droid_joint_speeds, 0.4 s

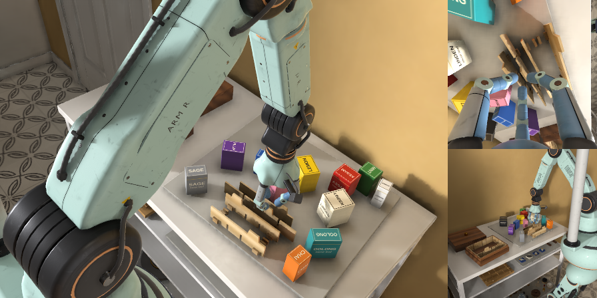R joints -3 37 119 0 20 -122, 423 24 87, 1 0 -100, -57 82 0, 19, tips 0 -17 146, 15 8 147, -16 9 146. Torso joints 322. Base. Camera -77 -302 824, 51 49 -71, 73 -68 5

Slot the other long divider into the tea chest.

[0.00, 0.13, -0.02, 0.00, -0.11, 0.01, 0.92, 0.000, 0.010, 0.000, -0.009, -0.003, 0.001, 0.010, -0.004, 0.000, 0.000, 0.000, 0.000, 0.000]
